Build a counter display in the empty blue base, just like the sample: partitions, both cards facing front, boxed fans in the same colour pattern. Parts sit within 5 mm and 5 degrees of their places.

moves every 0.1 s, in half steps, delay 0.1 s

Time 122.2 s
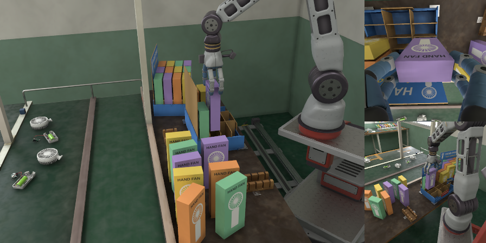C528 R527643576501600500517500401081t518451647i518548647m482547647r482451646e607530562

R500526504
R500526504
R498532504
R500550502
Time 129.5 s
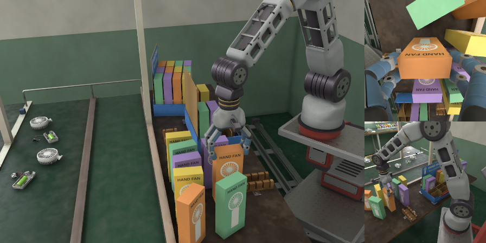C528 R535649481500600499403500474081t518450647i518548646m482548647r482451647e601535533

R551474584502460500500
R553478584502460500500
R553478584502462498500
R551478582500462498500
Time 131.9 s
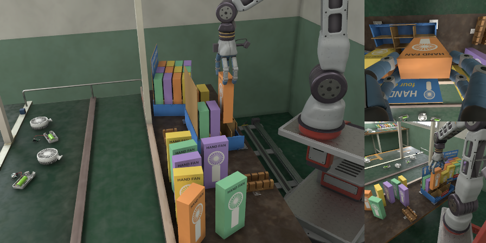C528 R541631579500600500517500401081t518450647i518548646m482547647r482451647e624527559

hold
hold
R492522497
R485546493
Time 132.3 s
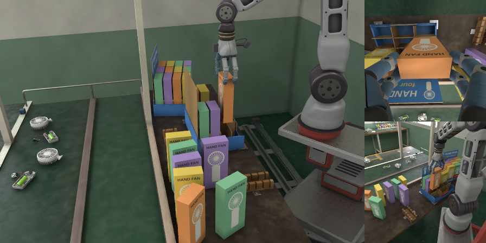C528 R540633579500600500517500401081t518450647i518548646m482547647r482451647e623527560

R487552493
R496540498
R500532502
R500528504
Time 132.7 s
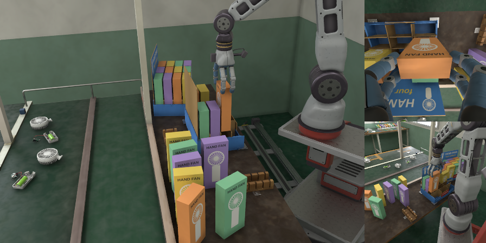C528 R539642578501600500517500401081t518450647i518548646m482547647r482451647e617528561

R500526504
R500532504
R500550502
R500566500
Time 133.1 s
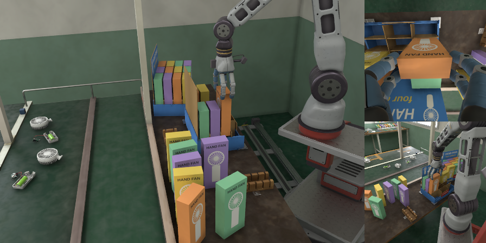C528 R539650579500600500517500401081t518450647i518548646m482547647r482451647e612529562

R500570498
R502560498
R502534498
R500512500
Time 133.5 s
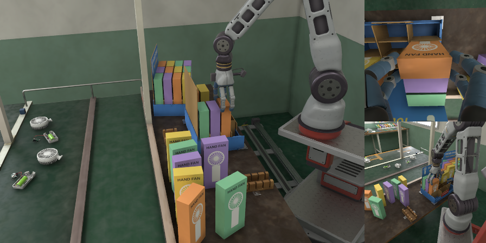C528 R539662578501600500517500401081t518450647i518548646m482547647r482451647e603531564

hold
hold
R500500500t500509500i500485499m500485499r500517499
R500504500t500503500i500495500m500495500r500506500
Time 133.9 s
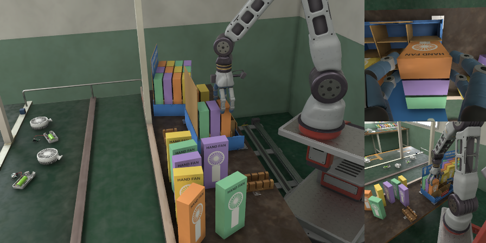C528 R539663578500600500517500401081t518450647i518548646m482548647r482451647e603531564

Rt500499500i500501500m500501500r500499500
hold
Rt500499500
Ri500500501m500500501r500499500
Rt500497500i500502500m500502500r500498500
R500494500t500494500i500507500m500507500r500493500
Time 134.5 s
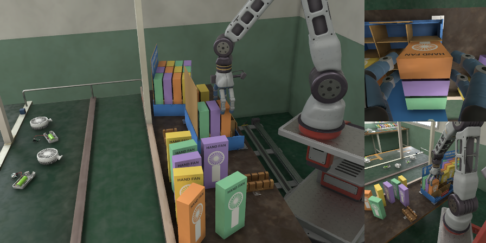C528 R539663578500600500517500401087t518448647i518551647m482551647r482448647e603531564

R500468498t500495500i500507500m500507500r500494500
R499442488500502500500i500505500m500505500r500497500
R499442456500512500500i500501500m500501500
R496460420500520500500
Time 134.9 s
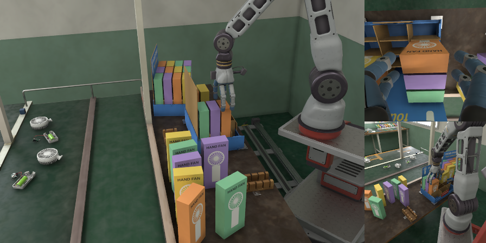C528 R539655576500600500515500401099t518443647i518557647m482557647r482442647e610529562

R494480396500526500500
R493494388498528500500
R493502386498528500500
R493504386498530500500
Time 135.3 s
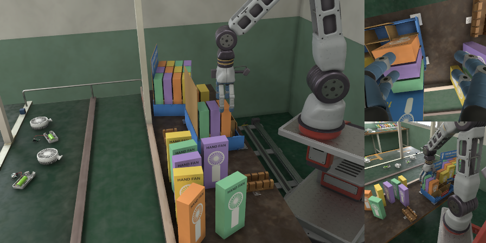C528 R538651555500600500496500400098t518443647i518557647m482557647r482443647e612529556

R493504386498530500500
R493502386498528500500
R493502384498528500500
R493504384498530498500
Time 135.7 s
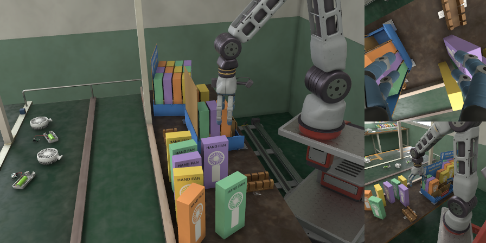C528 R536652531500600501476500403098t518443647i518557647m482557647r482443647e608530550

R493504384498530498500
R491502384498528500500
R493502384498528500500
R493504386498528500500
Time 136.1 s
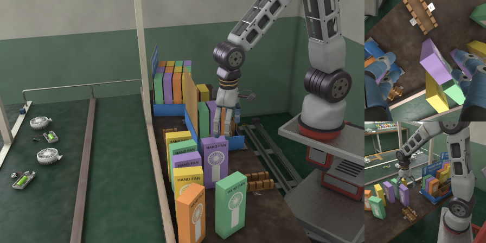C528 R535652507500600501456501410098t518443647i518557647m482557647r482443647e602533540

R493504386498530500500
R493502386498530500500
R493502384498528500500
R491502384498528500500
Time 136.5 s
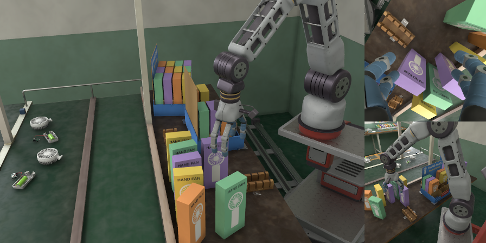C528 R534653483500600500438500422098t518443647i518557647m482557647r482443647e597537529

R493502386498528500500
R493506390498528500500
R495518410500522500500
R495528438500516500500
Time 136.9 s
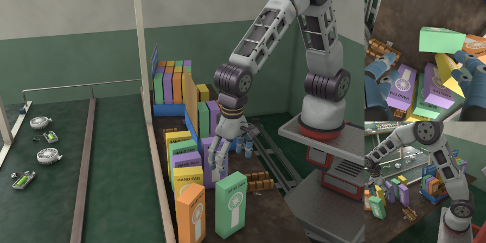C528 R533654459500600500423500436098t518443647i518557647m482557647r482443647e591544516

R497520468498508500500
hold
hold
hold
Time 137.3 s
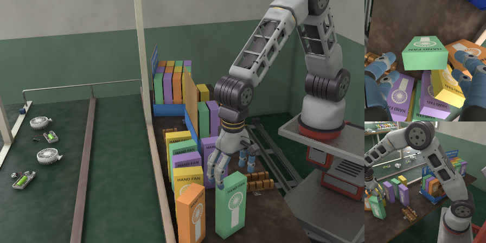C528 R533657453500600500420500440098t518443647i518557647m482557647r482443647e590546513

hold
hold
R500528500t500504500i500497500m500497500r500503500
R500554500t500506500i500496500m500496500r500505500
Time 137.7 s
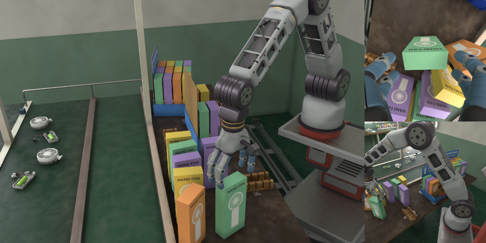C528 R533659453500600500420500440097t518443647i518556647m482556647r482443647e589547512

R500552500i500495500m500496500r500505500
R500528500i500495500m500496500r500505500
R500512500i500495500m500496500r500505500
Rt500501500i500495500m500496500r500505500
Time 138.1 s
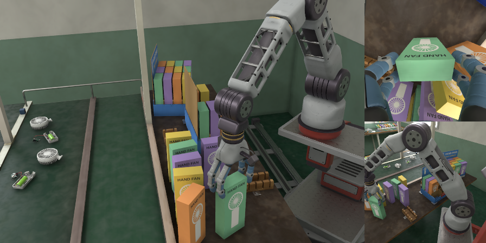C528 R533666453500600500420500440087t518448647i518551647m482552647r482449647e587549510

Rt500502500i500501500m500496500r500501500
Rt500504500i500501500m500501500
Rt500501500i500498500m500499500r500502500
Rt500505500i500489500m500489500r500511500
Rt500511500i500480499m500480499r500520499
Rt500515499i500477498m500476498r500524498
Ri500478499
R500496502i500479499m500479499
R500470506500496500500
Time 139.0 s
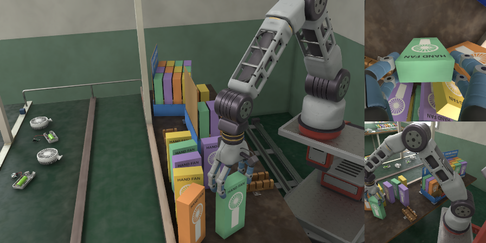C528 R533667453500600500420500440081t518451646i518548646m482548646r482451646e587549510

R503440514500494500500
R508416529500486500500
R516410547500480500500
R519410563500472500500
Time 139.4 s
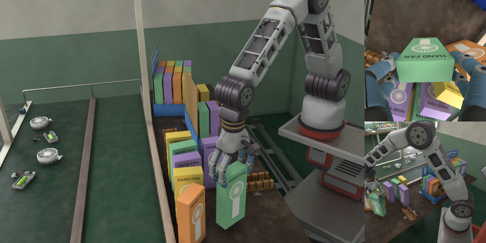C528 R534654458500600500425500434081t518451646i518548647m482548647r482451646e594542518

R522416573500468500500
R522422577502466500500
R524422578502466500500
R524426578502466500500
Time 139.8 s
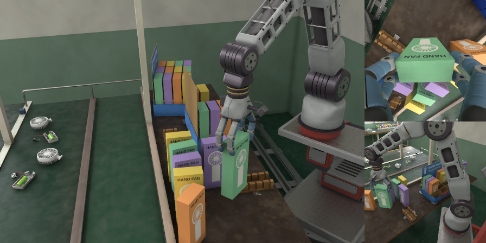C528 R538636473500600500442500419081t518451646i518548647m482548647r482451646e605533533

R522426580500466500500
R519432583500468500500
R517436591502470500500
R512448597502472500500
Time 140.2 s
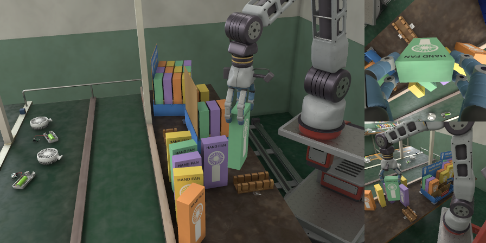C528 R542621490500600499463499407081t518451646i518548647m482548647r482451646e617528546

R506460602502476500500
R500474606502482498500
R496484609502484498500
R493492611502488500500
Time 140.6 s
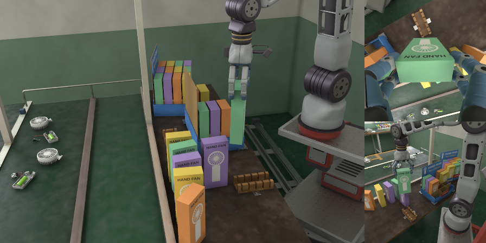C528 R543614512500600499478499402081t518451646i518548647m482548647r482451646e627527554

R491496611502490502500
R489498611502490500500
R489500609502490500500
R489498609502490500500
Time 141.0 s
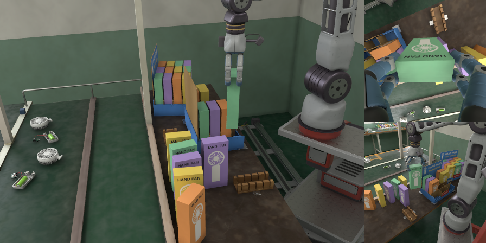C528 R541613535501600499487499401081t518451646i518548647m482548647r482451646e632526557

R491498611502490500500
R489498611502490500500
R489498611502490500500
R489498611502490500500
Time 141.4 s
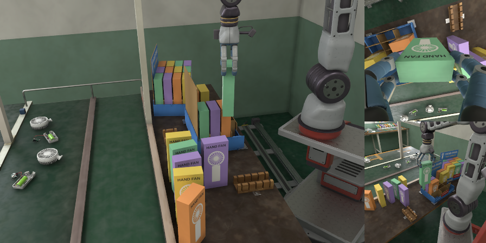C528 R539612558500600499495499400081t518451646i518548647m482548647r482451646e631526557

R489498613502490502500
R489498613502490502500
R489498613502490500500
R487498611502490500500
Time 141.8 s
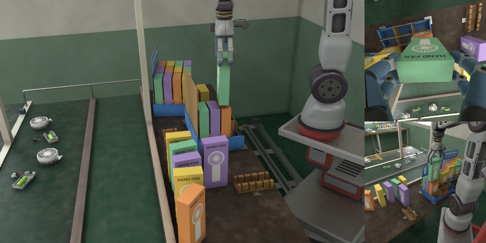C528 R537612582500600499502499400081t518451646i518548647m482548647r482451646e626527559

R487498611502490500500
R487500611502490500500
R489504613502490500500
R491516609502490500500
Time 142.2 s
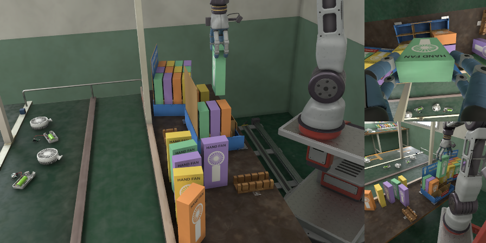C528 R535612605500600499510499401081t518451646i518548647m482548647r482451646e617528566

R490536599502490500500
R492566575
R494588549502496500500
R498586522
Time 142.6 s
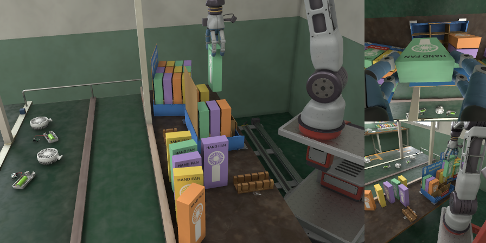C528 R533622624500600499515499401081t518451646i518548647m482548647r482451646e608531575

R498570506
R500538500
R500514500
hold
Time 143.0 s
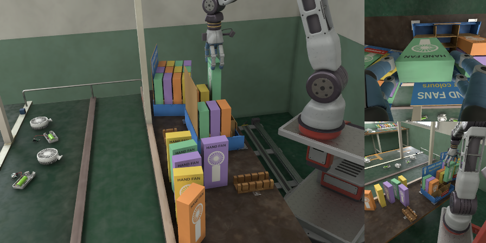C528 R533634625501600500516499401081t518451646i518548647m482548647r482451646e605532577

hold
R490522501
R482546503
R486552503
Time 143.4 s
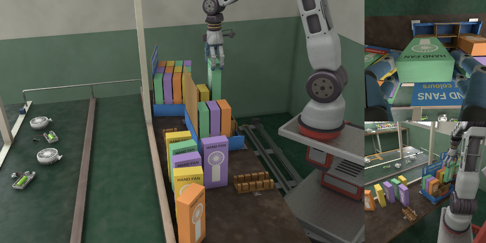C528 R532637625501600500516500401081t518451646i518548647m482548647r482451646e602533578

R496540500
R500532496
R502528494
R502526496
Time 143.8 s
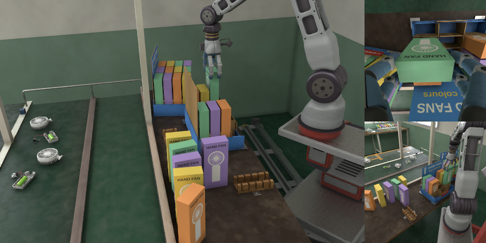C528 R531646625501600500516500401081t518451646i518548647m482548647r482451646e599535580

R500532496
R500550498
R500566500
R500570502
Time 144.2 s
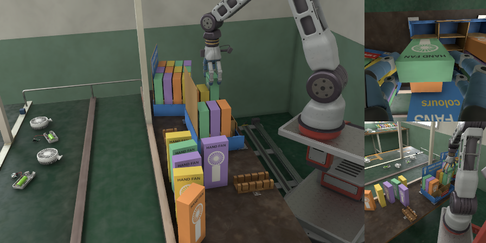C528 R531655625501600500516500401081t518451646i518548647m482548647r482451646e595537583

R500560500
R500536500
hold
hold
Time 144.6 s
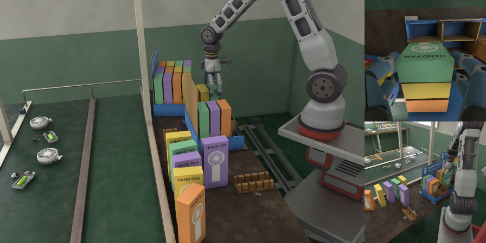C528 R531665625501600500516500401081t518451646i518548647m482548647r482451646e591540586

hold
R500502500t500510500i500484499m500484499r500517499
R500504500t500503500i500495500m500495500r500506500
Rt500499500i500501500m500501500r500499500
hold
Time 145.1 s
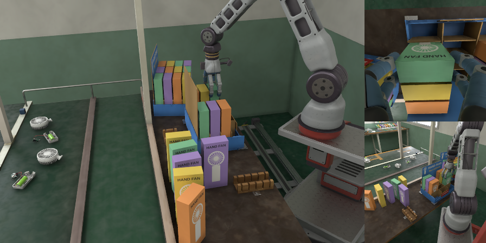C528 R531665625500600500516500401084t518450646i518550646m482550647r482450646e591540586

hold
Rt500499500i500500501m500500501r500499500
Rt500497500i500502500m500502500r500498500
R500496500t500493500i500506500m500506500r500493500
R500470500i500506500m500506500
R500440496t500497500i500504500m500504500r500496500
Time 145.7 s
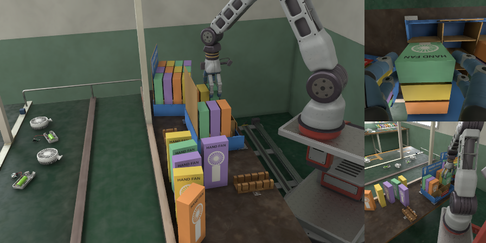C528 R531665625501600500516500401094t518444647i518555647m482555647r482445646e592539585

R498426472500508500500
R496432444500518500500
R495460414500526500500
R496488396500530500500
